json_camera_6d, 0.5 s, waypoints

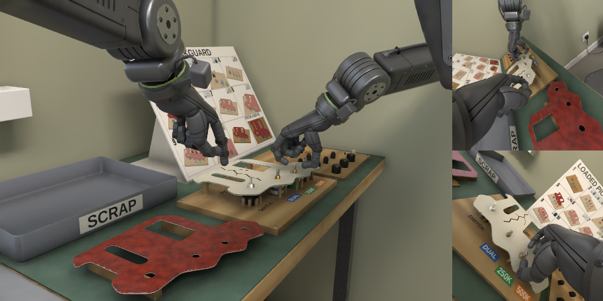R 130 32 769, -5 96 28, -90 -17 40, 14, tips 14 20 90, 14 58 92, 6 36 62, -8 34 55, -18 32 50. L -40 22 558, -4 97 23, -52 17 -84, 0, tips 27 -66 80, 24 -92 102, 5 -33 54, -8 -32 50, -19 -32 46. Base. Camera 273, 1 -96 -26
{"right": {"position": [0.130, 0.032, 0.769], "rotation": [-0.434, 0.232, -0.870, -0.899, -0.170, 0.403], "gripper": 0.014, "thumb": [0.014, 0.020, 0.090], "index": [0.014, 0.058, 0.092], "middle": [0.006, 0.036, 0.062], "ring": [-0.008, 0.034, 0.055], "little": [-0.018, 0.032, 0.050]}, "left": {"position": [-0.040, 0.022, 0.558], "rotation": [0.853, 0.154, -0.498, -0.519, 0.170, -0.837], "gripper": 0.000, "thumb": [0.027, -0.066, 0.080], "index": [0.024, -0.092, 0.102], "middle": [0.005, -0.033, 0.054], "ring": [-0.008, -0.032, 0.050], "little": [-0.019, -0.032, 0.046]}, "base": [0.000, 0.000, 0.000]}

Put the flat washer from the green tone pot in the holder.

{"right": {"position": [0.129, 0.045, 0.773], "rotation": [-0.433, 0.231, -0.871, -0.900, -0.171, 0.402], "gripper": 0.015, "thumb": [0.015, 0.020, 0.090], "index": [0.014, 0.058, 0.092], "middle": [0.006, 0.036, 0.062], "ring": [-0.008, 0.034, 0.055], "little": [-0.017, 0.032, 0.049]}, "left": {"position": [-0.040, 0.022, 0.558], "rotation": [0.853, 0.154, -0.498, -0.519, 0.170, -0.837], "gripper": 0.000, "thumb": [0.027, -0.066, 0.080], "index": [0.024, -0.092, 0.102], "middle": [0.005, -0.033, 0.054], "ring": [-0.008, -0.032, 0.049], "little": [-0.018, -0.032, 0.046]}, "base": [0.000, 0.000, 0.000]}
